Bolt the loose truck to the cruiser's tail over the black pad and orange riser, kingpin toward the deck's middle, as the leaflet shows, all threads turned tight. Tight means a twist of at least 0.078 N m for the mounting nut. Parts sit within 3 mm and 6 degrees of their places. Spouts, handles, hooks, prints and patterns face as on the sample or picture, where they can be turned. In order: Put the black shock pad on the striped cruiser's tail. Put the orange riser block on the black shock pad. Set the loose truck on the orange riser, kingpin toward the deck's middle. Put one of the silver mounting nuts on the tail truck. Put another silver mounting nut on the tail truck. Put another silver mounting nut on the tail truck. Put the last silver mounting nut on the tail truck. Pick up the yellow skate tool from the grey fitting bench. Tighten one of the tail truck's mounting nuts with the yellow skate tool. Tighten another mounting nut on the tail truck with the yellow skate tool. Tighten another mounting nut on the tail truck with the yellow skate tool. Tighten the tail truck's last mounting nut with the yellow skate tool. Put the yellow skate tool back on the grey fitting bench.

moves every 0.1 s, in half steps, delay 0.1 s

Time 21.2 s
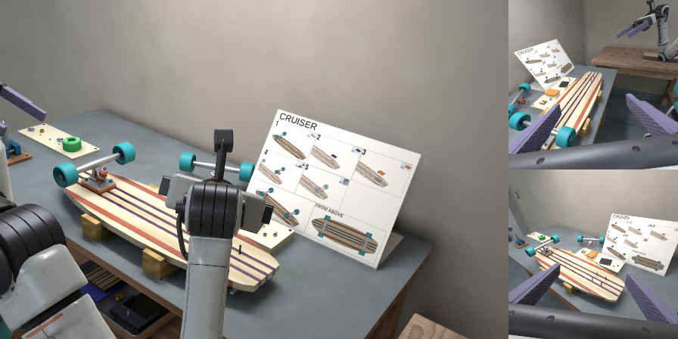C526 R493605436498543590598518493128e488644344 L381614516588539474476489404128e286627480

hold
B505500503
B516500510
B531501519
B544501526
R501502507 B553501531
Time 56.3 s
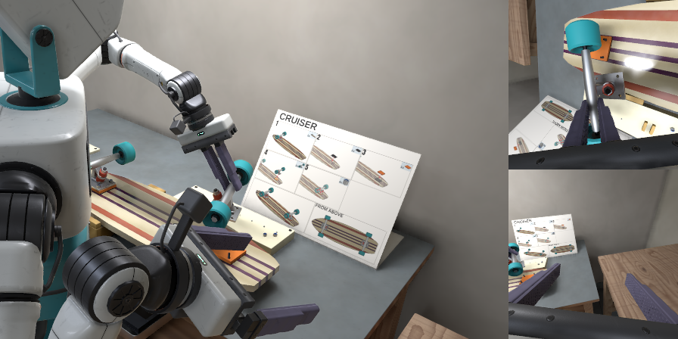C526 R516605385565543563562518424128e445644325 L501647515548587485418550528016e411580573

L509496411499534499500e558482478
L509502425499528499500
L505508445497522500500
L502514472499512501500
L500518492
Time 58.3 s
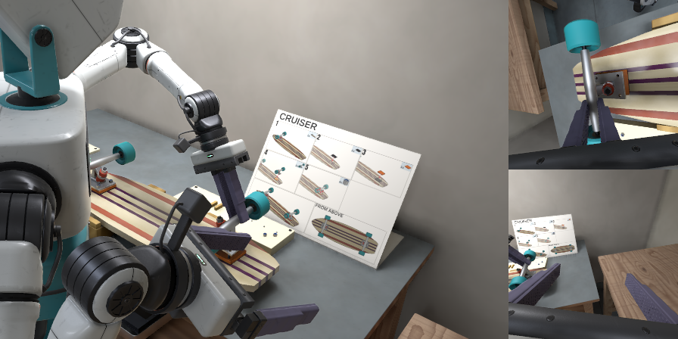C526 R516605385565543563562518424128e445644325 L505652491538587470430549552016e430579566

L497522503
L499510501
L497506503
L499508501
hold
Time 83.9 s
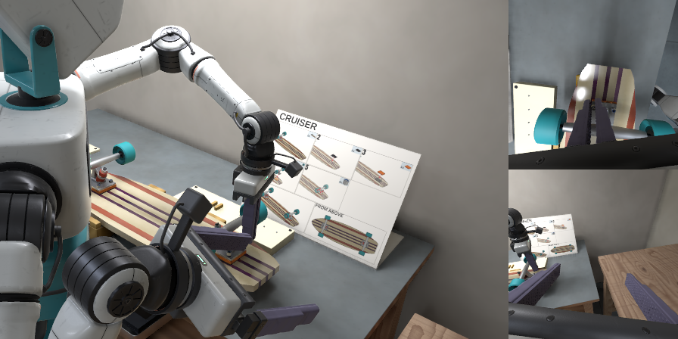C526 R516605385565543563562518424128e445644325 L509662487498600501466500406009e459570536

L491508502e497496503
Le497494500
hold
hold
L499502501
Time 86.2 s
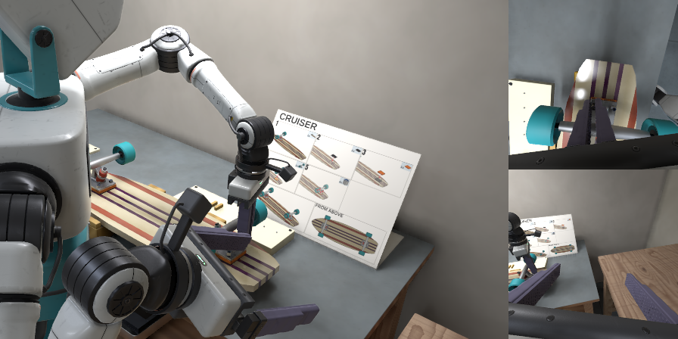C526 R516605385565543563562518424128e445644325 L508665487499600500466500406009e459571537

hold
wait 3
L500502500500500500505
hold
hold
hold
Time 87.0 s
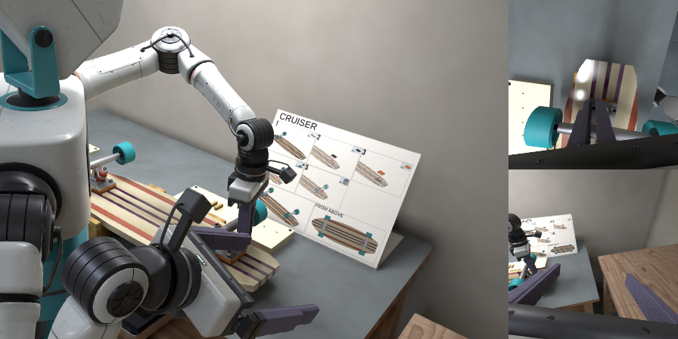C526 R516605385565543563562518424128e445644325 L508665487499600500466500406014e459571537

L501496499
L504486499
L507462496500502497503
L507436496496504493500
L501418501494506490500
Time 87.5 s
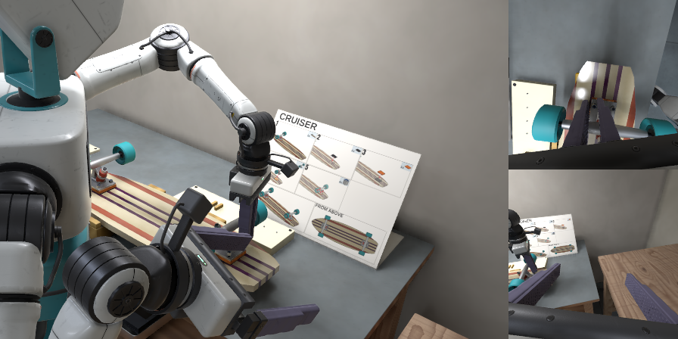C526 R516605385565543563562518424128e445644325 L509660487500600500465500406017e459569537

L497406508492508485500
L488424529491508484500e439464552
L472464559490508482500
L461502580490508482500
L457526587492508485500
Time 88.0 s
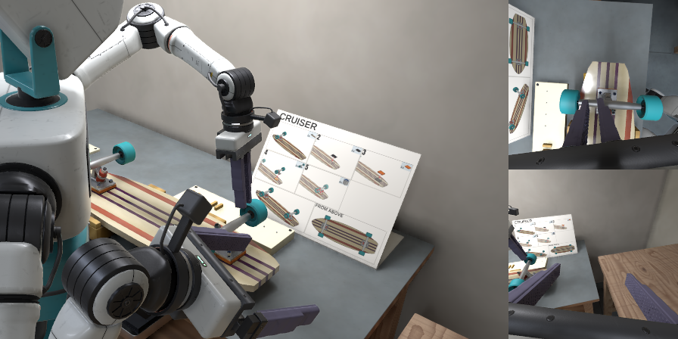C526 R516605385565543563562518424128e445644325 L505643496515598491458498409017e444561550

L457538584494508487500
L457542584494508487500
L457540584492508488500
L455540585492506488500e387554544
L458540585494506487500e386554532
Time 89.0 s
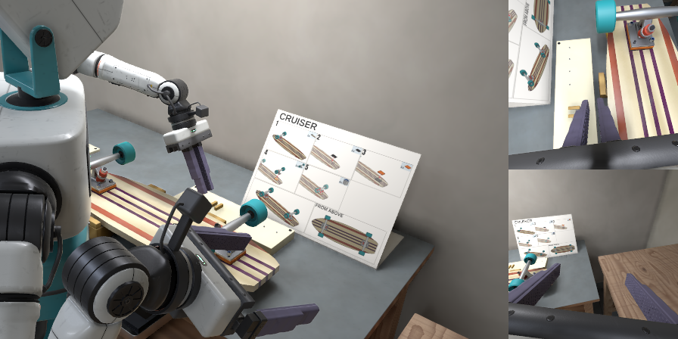C526 R516605385565543563562518424128e445644325 L481663542538589474445499416017e386590575

L460536581494506487500
L463534573495506488500
L473532554498506491500
L487530528499504496500
L497522508
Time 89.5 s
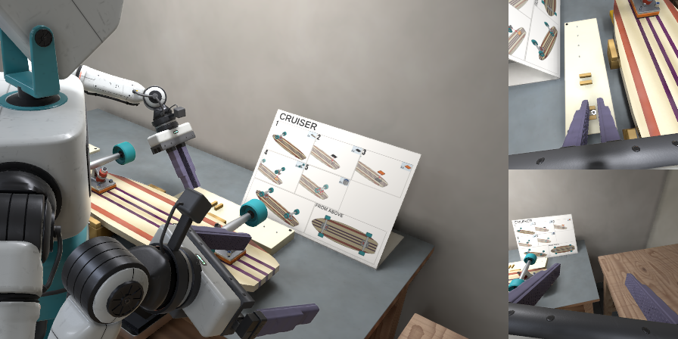C526 R516605385565543563562518424128e445644325 L472673560546583467441500419017e370597571

hold
hold
hold
L500500500
hold
L500506500
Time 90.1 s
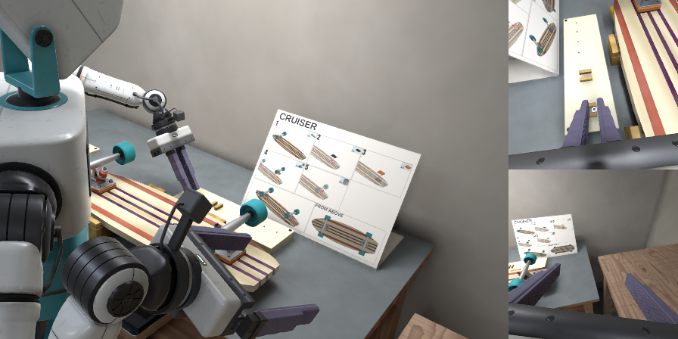C526 R516605385565543563562518424128e445644325 L472675561545583467441500419017e370597571

L501512499
L501514499
L501512499
L497506497
L493502493e494496500
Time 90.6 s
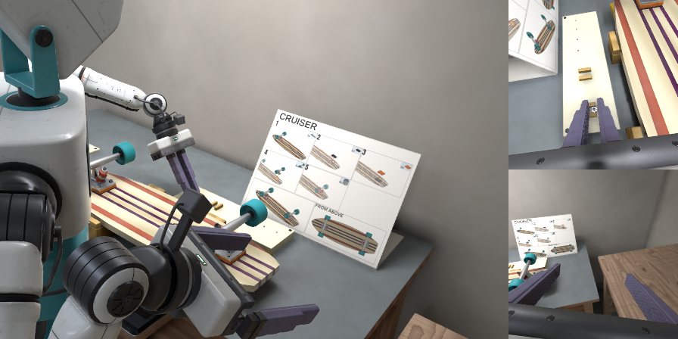C526 R516605385565543563562518424128e445644325 L472677560545583467441500419017e371597571

L491500490e490498498
L491500487e487498498
L490500485
L488500484
L488500484
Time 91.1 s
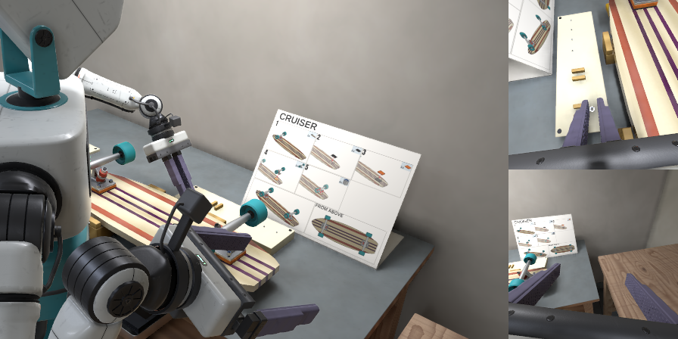C526 R516605385565543563562518424128e445644325 L469678557545583467441500419017e369596570

L490500485
L492500488
L493498493
L497488497
L501482501503500503500
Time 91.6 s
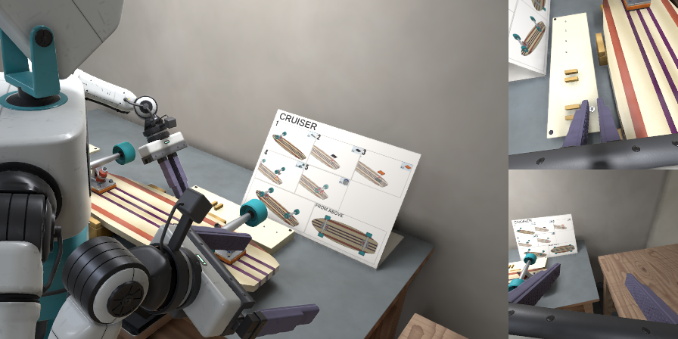C526 R516605385565543563562518424128e445644325 L467677554545583467441500419017e366597569

L501488504509500513500
L498498504516502524500
L496502504520502528500
L494502505524502530500
L495502507524502530500
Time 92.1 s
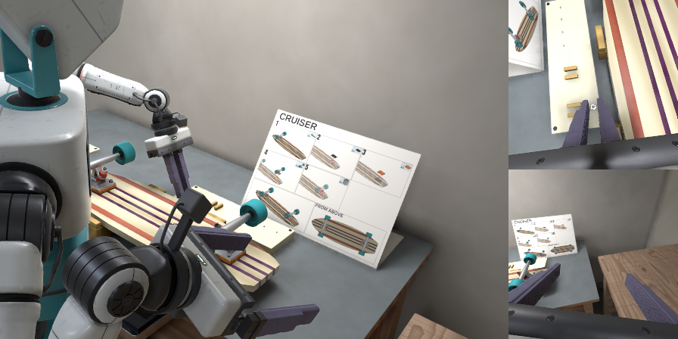C526 R516605385565543563562518424128e445644325 L466675555530593478440500420017e372595571

L495502507524502530500
L494502505521502530500
L494500505520502525500
L496500504514502519500
L497500503509502513500
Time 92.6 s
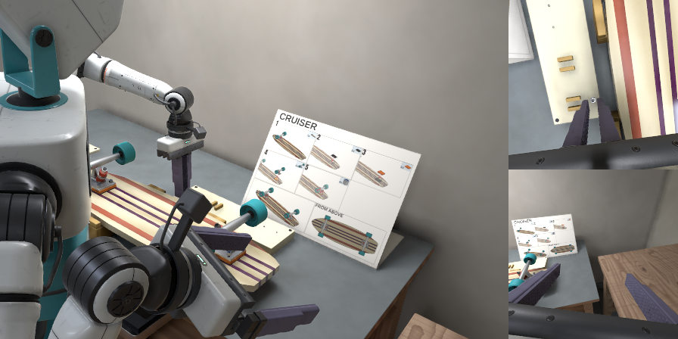C526 R516605385565543563562518424128e445644325 L465676557504600497438500421017e389592575

hold
L500500500
hold
hold
L500504500500498500500
L499506499500496500500
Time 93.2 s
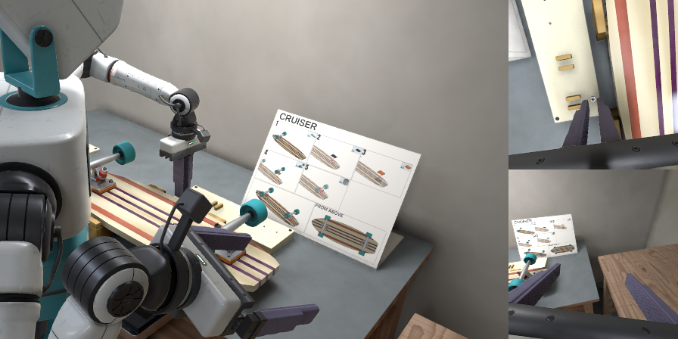C526 R516605385565543563562518424128e445644325 L465676557500600500438500421017e394591575

L499512499500496500500
L499516499501496499500
L500516500
L500512500
hold
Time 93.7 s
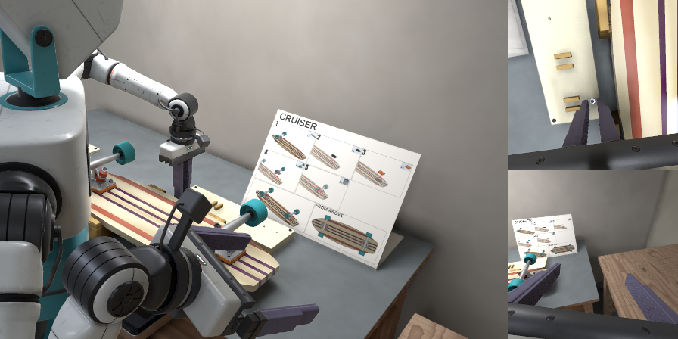C526 R516605385565543563562518424128e445644325 L464679557501600500441501419017e394592575

hold
L500500500500500500492
hold
hold
hold
hold
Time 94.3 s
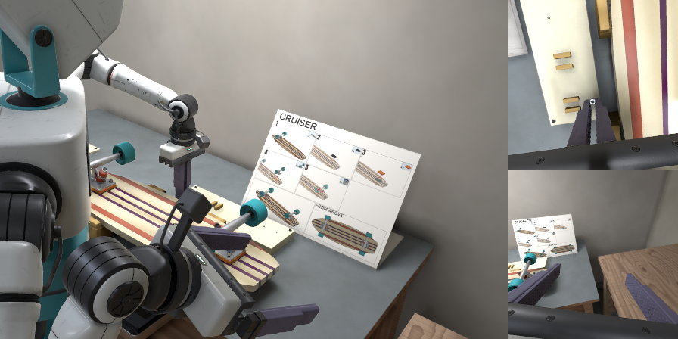C526 R516605385565543563562518424128e445644325 L464679557501600500441501419009e394592575

hold
L500492500
L501482499
L506476489500504500500e504488499
L513474478500510500500
L524470457497518500500
L533468438497526500500
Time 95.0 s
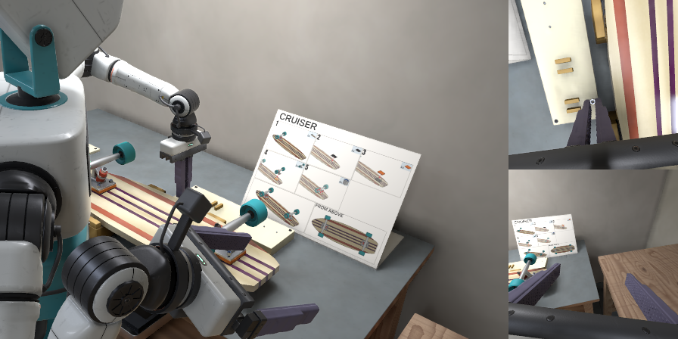C526 R516605385565543563562518424128e445644325 L466675554501600500438501422009e395590575

L540464424499532499500
L544462418499534499500
L546466416497534500500e577474485
L546472416496534498500e578472479
L545478415496534498500
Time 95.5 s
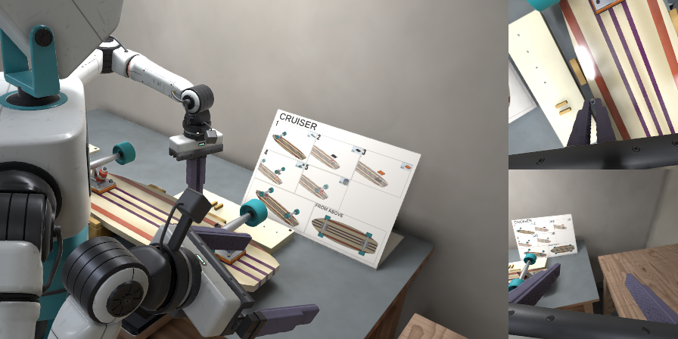C526 R516605385565543563562518424128e445644325 L477665534501600498418500443009e412585573

L546484413496534498500
L548490412496534498500
L548494412497532497500
L541496420499530499500
L534498433497526500500
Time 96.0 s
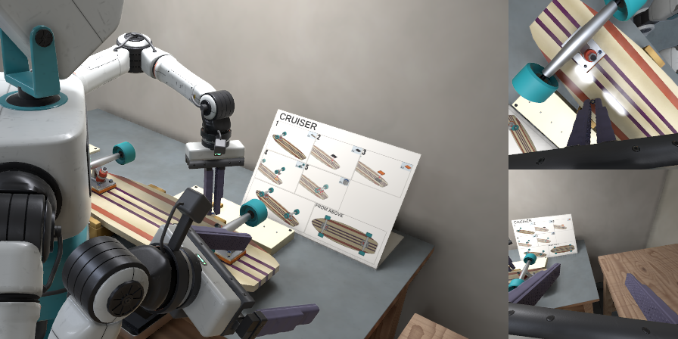C526 R516605385565543563562518424128e445644325 L489661511501600495404500471009e434582564

L524504452496516498500e537496472
L513510470499508499500
L505512479
L502512485499500499500
L502508493
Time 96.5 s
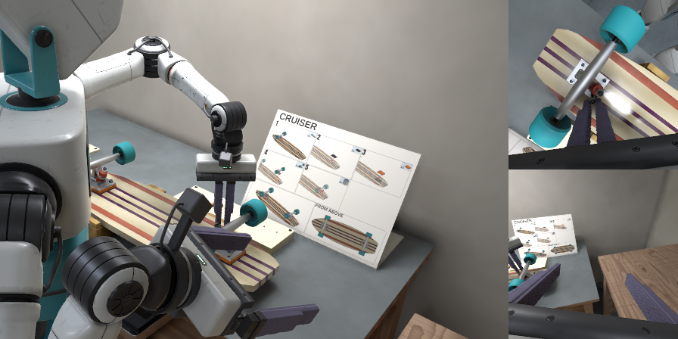C526 R516605385565543563562518424128e445644325 L495663498501600494401500485009e445581557

hold
hold
L499504499
L497506500
L497508500
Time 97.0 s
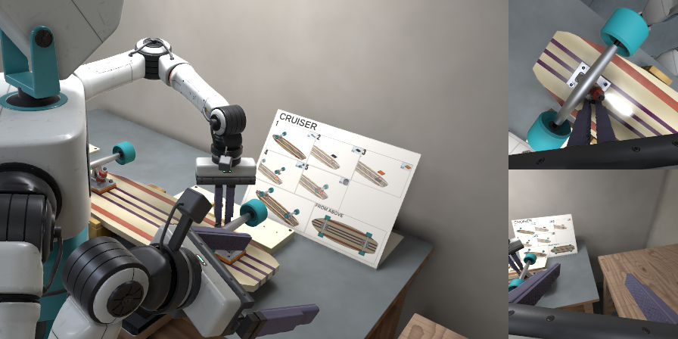C526 R516605385565543563562518424128e445644325 L495664497501600494401500485009e445582557

L500508500
L500508500
L500506500
hold
hold
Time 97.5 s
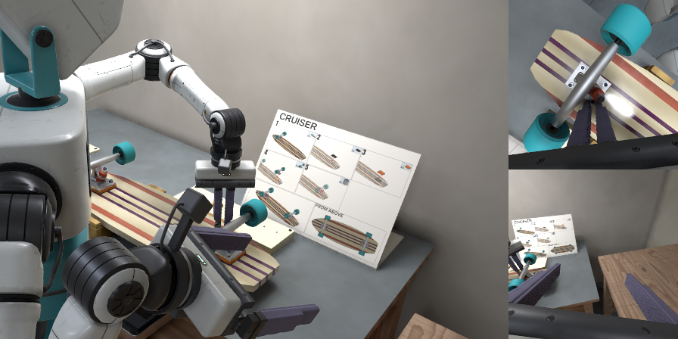C526 R516605385565543563562518424128e445644325 L495666497501600494401500485009e445583557

R508508506500500500460 L500502500501500501505
R518518514500498497460 L500500500
R531534526502496496460 L498490504500500500500
R545546538500494494500 L497476508
R554556546500492492460 L498450515
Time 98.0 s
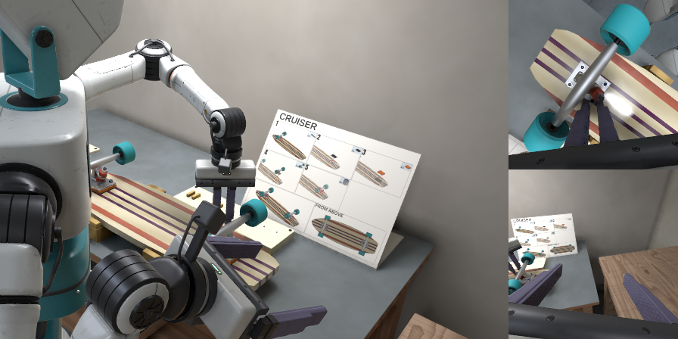C526 R522610389564542565564517425109e444646327 L495665498501600494401500485014e445583557

R559564549500492492460 L498434515
R556570554502492493460 L501424504
R548572559503492492467 L502424490
R532574563502492490500 L502442485
R514574567502492490500 L501466486
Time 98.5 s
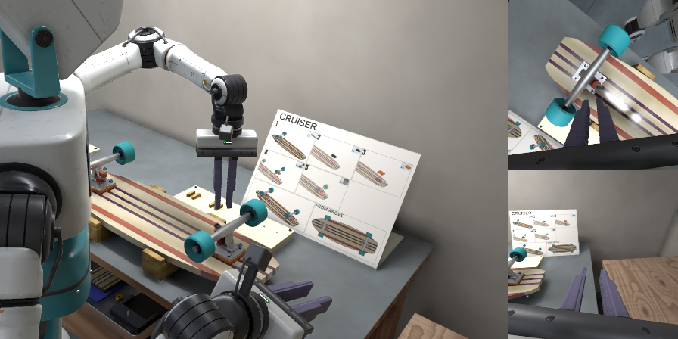C526 R536629404561536570571513431026e443653335 L495646499502600494401501485014e442576558

R493574573502492490500 L500486492
R474572574500492492500
R458566570500492492500
R449562566502492493500
R445560568502492493500
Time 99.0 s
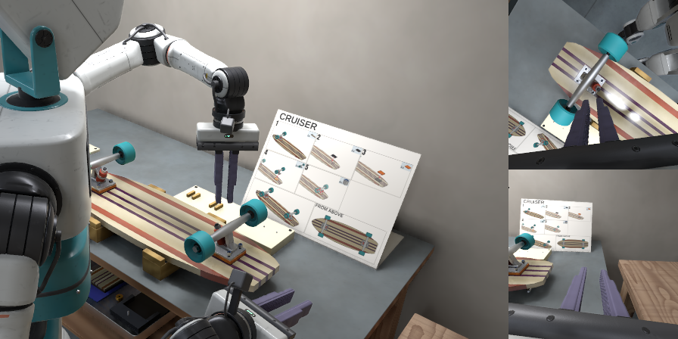C526 R530648423559530575577508437026e431662346 L495643497501600494401500485014e443574556

R445560568502492493500
R445560568500492494500
R444560566500492494500
R444560566502492493500
R444560566502492493500
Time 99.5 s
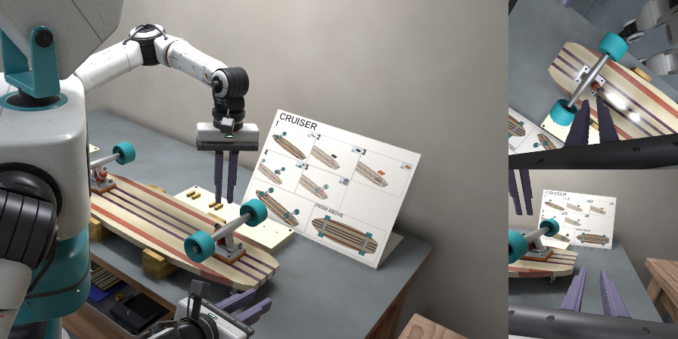C526 R515664441555525580582503443026e414663355 L495644497501600494401500485014e443574556

R448556562500492494500
R456550555499494496500
R466538543500496497500
R475528535
R478524533500498500500
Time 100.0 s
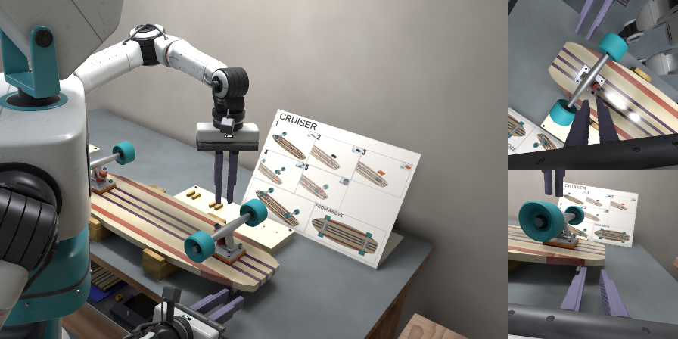C526 R503677456552522582584499447026e406662359 L495644497501600494401500485014e443574556

R480520531
R484516527
R487514522
R494508511
hold
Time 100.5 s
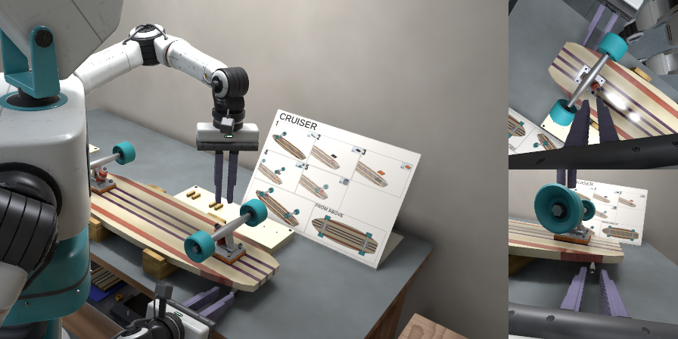C526 R499682463552522583585499447026e404663363 L495644497501600494401500485014e443574556

hold
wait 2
Re518498476
Re534498459
R501502499e534498459
R501502501e526500475
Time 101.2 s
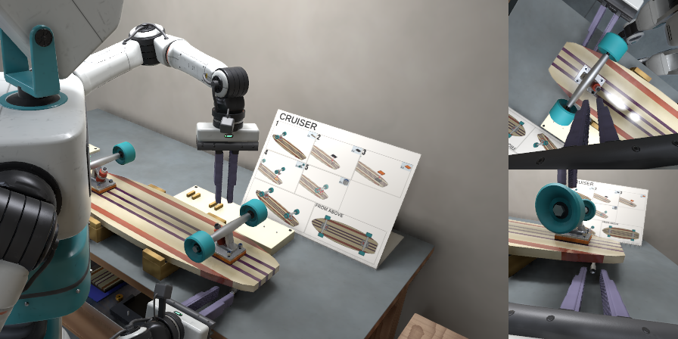C526 R499682463552522583585499447026e407663359 L495643497501600494401500485014e443573556

R504502507e514504495
R508502515e509508513
R514504522
R517506525
R517504525
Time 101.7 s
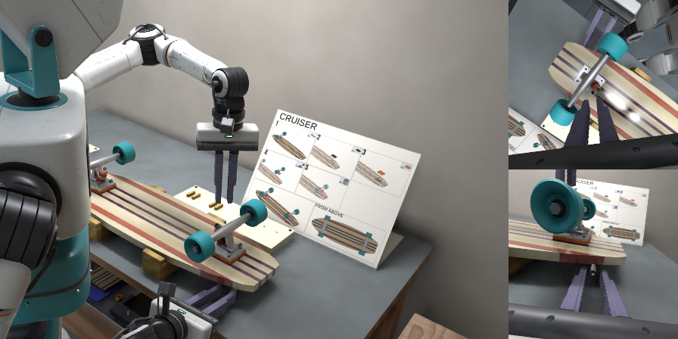C526 R501683466552522583585500447026e412664359 L495644497501600494401500485014e443574556

R514504525
R514502525
R513502521
R510500515
R506500510e508504509
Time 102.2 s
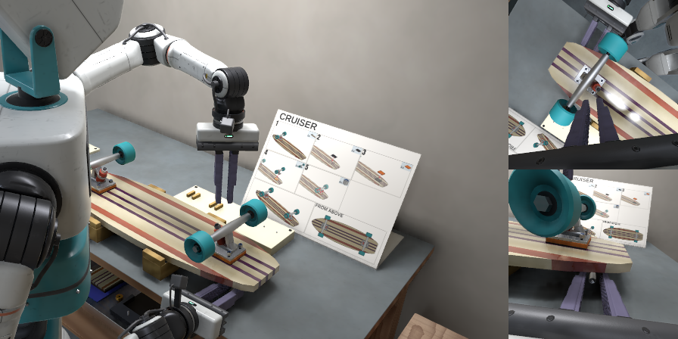C526 R505684473552522583585499447026e415667367 L495644497501600494401500485014e443574556

Re506502500
hold
hold
R500500500501500501474
hold
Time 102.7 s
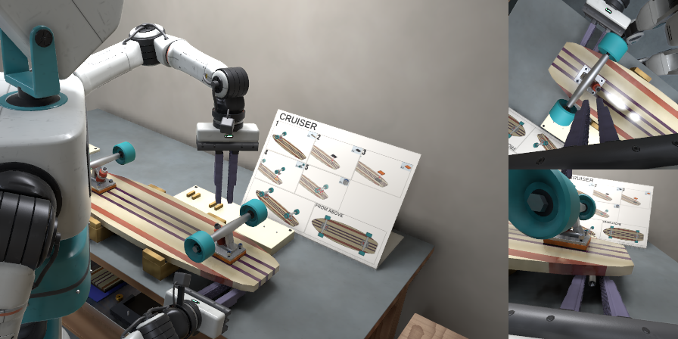C526 R506684474552522583585500447026e416668368 L495644497501600494401500485014e443574556

R500500500
hold
hold
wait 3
R502496493
R506494486
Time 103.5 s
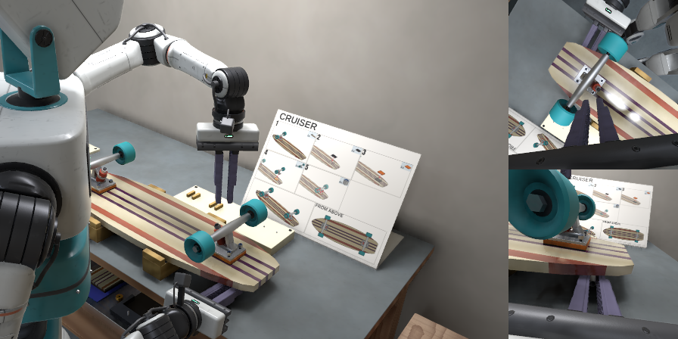C526 R506684474552522583585500447013e416668367 L495644497501600494401500485014e443574556

R517494480
R527494476
R536496468
R545496463
R549496462
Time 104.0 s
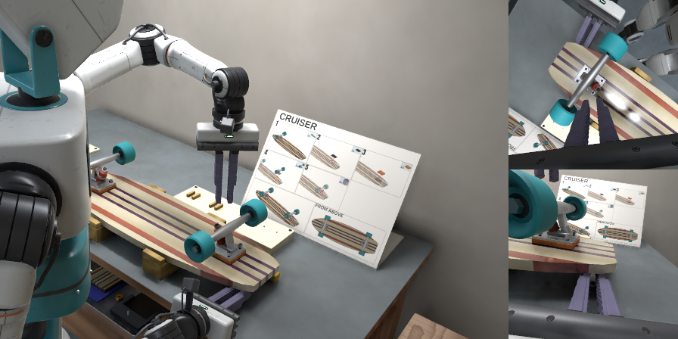C526 R511682468551523583585500447013e421667362 L495644497501600494401500485014e443574556

R550496460
R549496459
R546492462e545482460
R534476469e530488473
R521464479499502499500e511494488
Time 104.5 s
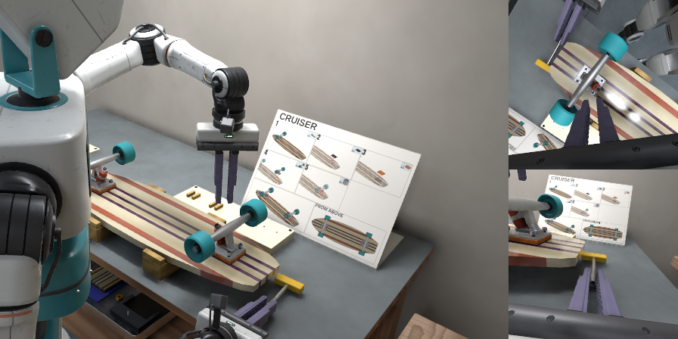C526 R524681457551522583585500447013e434664351 L495643497501600494401500485014e443573556

R508464488e499500499
R502472496e497500503
R501486499e497502503
R500496500
hold
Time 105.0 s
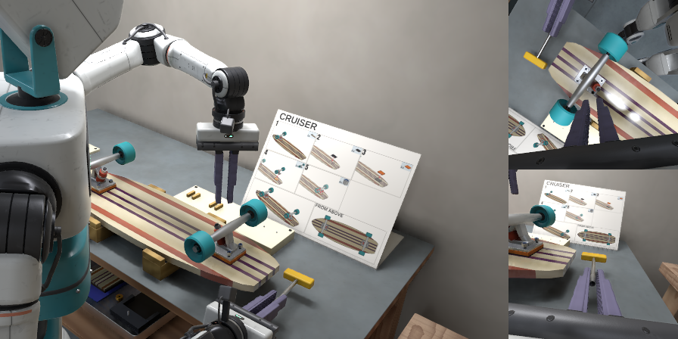C526 R527674454552523582584500446013e435663350 L495644497501600494401500485014e443573556

R500498500
hold
hold
R499492499504496499500 L506496495496500498540
R496482498509492498500 L513490488489502499540
R496470496513488497500 L523482477480504499540
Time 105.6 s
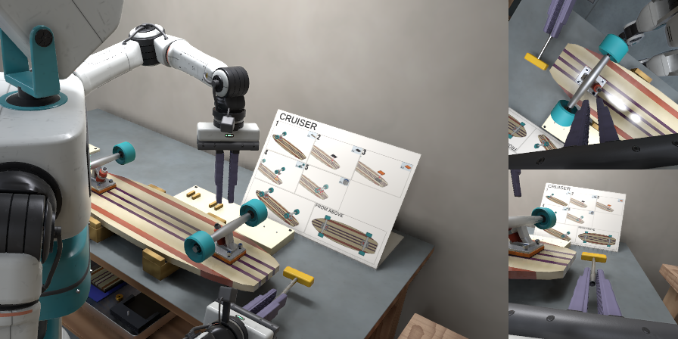C526 R527672454551521584585500448013e436663349 L496643496502600492401500485014e443574556

R498460491517484495500e535472458 L530476468472506498540
R497452487522480494500e514488485 L536470462468506497540
R495442488524478494500 L539468460465506497530
R494436487526478493500 L539466457463506498500
R492436485527478492500 L541464456462506496500
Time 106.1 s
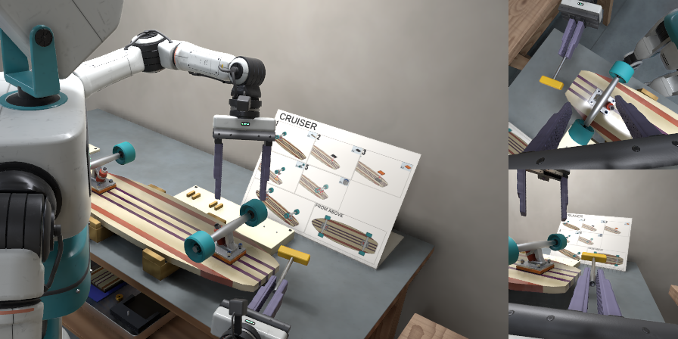C526 R526660451536503593593504464013e442658342 L505635487502593464400499491085e444578557

R492438485527478492500 L541464458462506496500
R492438485527478492500 L541464458463506498500e515522490
R492440485526478493500 L541462458463506498500
R493440483526478493500 L541460458462506496500
R494442484523480493500 L538464461465506497500
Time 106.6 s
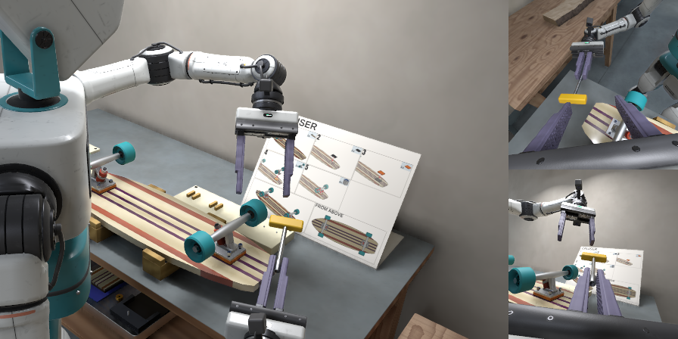C526 R524643447515477596599503486013e445663350 L516625475501575434400499497085e448585554

R494448484520482493500 L533468465468506497500
R495462488516486497500 L524474473475504499500
R496478493511490498500 L517482483483502499500
R497490497 L509490492
R500496500
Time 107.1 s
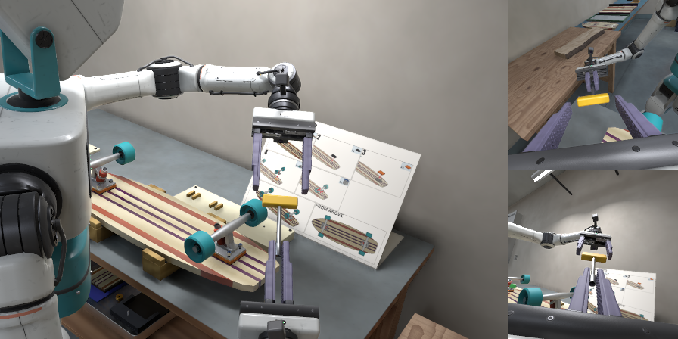C526 R522633444500463593600500499013e452663354 L523618468499558418400500501085e454592549

hold
hold
L499506493
L497510484
L496516474500498500500
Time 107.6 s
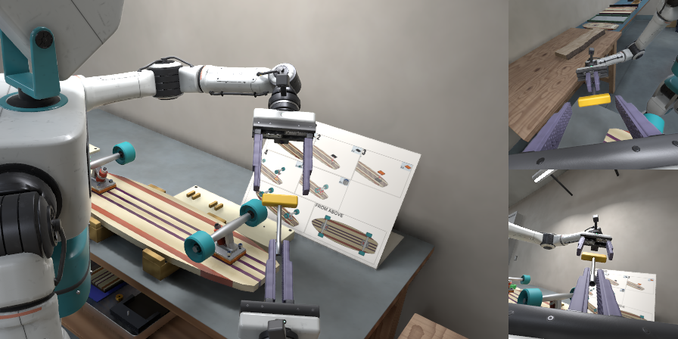C526 R522633444501463593600500499013e452663355 L523619467499558418400500501085e454592549

L499518472
L499518474
L500512482
L499506490
R500500500
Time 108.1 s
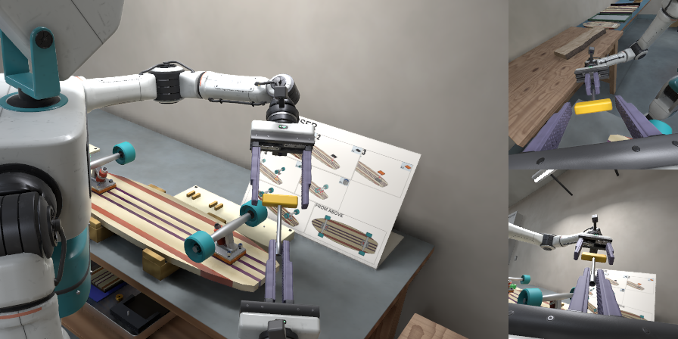C526 R522633444501463593600500499013e452663355 L522623461500558418400500500085e455594548

hold
L501500501500500500460
L501500501500500500460
L500500500500500500460
hold
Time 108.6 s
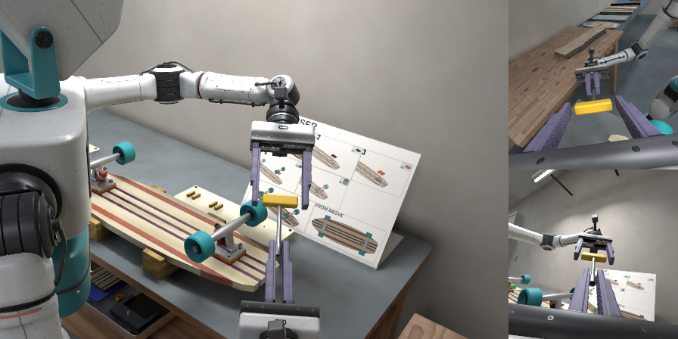C526 R522633444501463593600500499013e452663355 L523623461500558418400500500085e455594548

hold
L499500501500500500460
R500500500500500500517 L499500501500500500490
L500500500500500500490
L500500500500500500490
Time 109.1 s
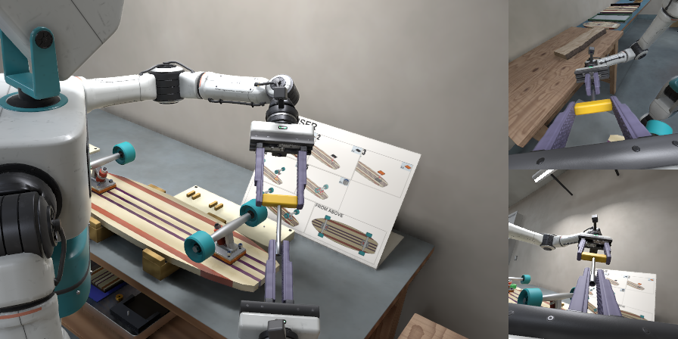C526 R522633444501463593600500499013e452663355 L522623461500558418400500500068e455594548

hold
hold
hold
R499500499
R501504489
R500510473
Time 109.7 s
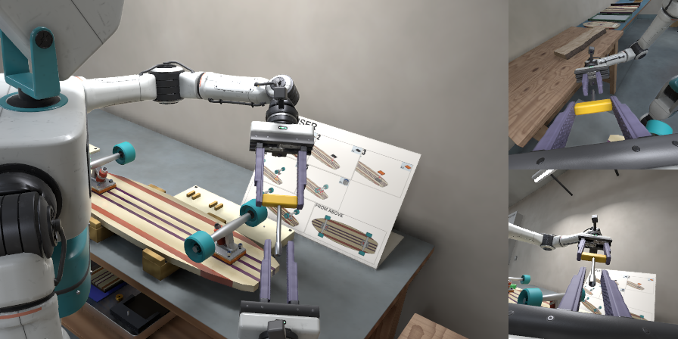C526 R522633443501463593600500499030e452663355 L522623461500558418400500500068e455594548

R498520453
R501524441
R500522449 L494498505503498500500
R499514466 L485498510508496500500
R499506484 L470498521517494504500
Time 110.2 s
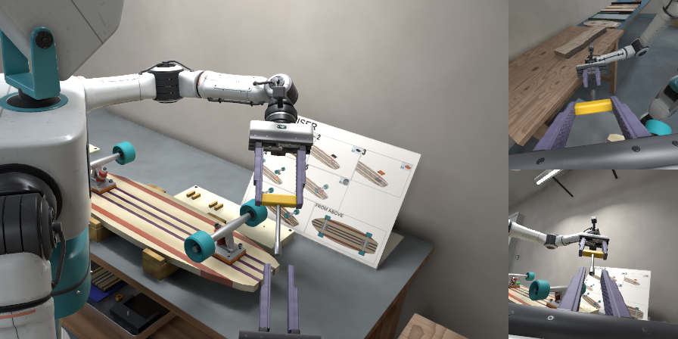C526 R522638431501463593600500499030e450662350 L522623462501559419400500499068e455594548

R500500494 L459496529524490506500
R500500500 L451494535528488507500
L447492539531488507500e464446526
L444492539531488507500e465440521
L444494539532486509500e468446515
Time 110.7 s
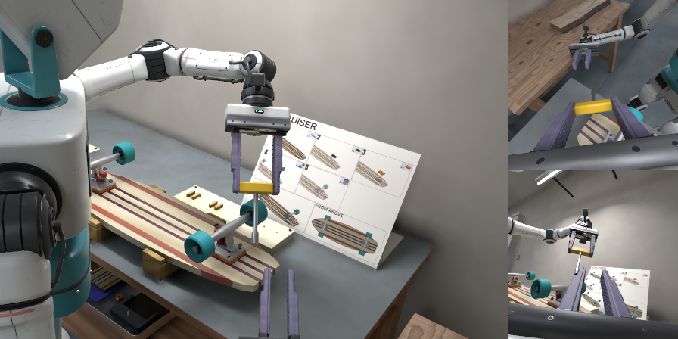C526 R522638430501463593600500499030e449661349 L509621470505577436401497488068e447583556

L444494539532486509500e471452510
L445492541531488507500
L447496539531488507500
L451502535532486509500
L461514529532486509500
